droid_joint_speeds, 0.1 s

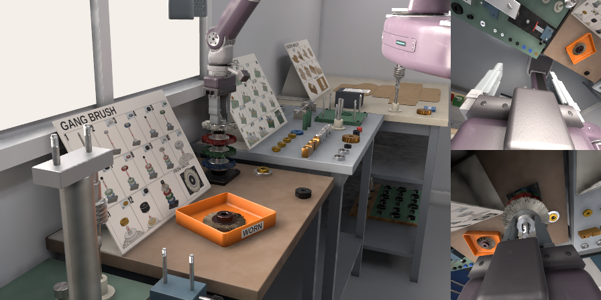R joints 27 74 12 56 0 37 0, 513 -420 178, 0 0 -100, -46 -89 0, 37. L joints 18 28 0 96 0 55 -18, 467 318 489, 0 0 -100, 0 -100 0, 94. Torso joints 895. Base. Camera 357 935 497, 10 -95 -29, -99 -11 1

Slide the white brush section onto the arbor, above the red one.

[0.00, 0.00, 0.00, 0.00, 0.00, 0.00, 0.00, 1.00, 0.00, 0.00, 0.00, 0.00, 0.00, 0.00, 0.00, 0.00, 0.000, 0.000, 0.000, 0.00]
